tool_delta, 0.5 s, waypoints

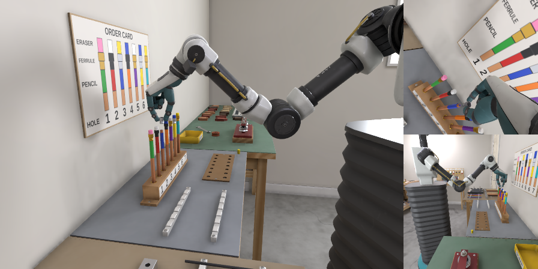R -124 151 772, -2 98 21, -100 0 -7, 3, tips 15 34 125, 16 59 126, 6 44 71, -10 40 63, -22 39 57. Base. Camera 1254, 0 26 97, 100 1 0

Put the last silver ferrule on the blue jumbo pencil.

R504501523500500500498t500504499i501496499m500500500r500500501l500500501 B500500500
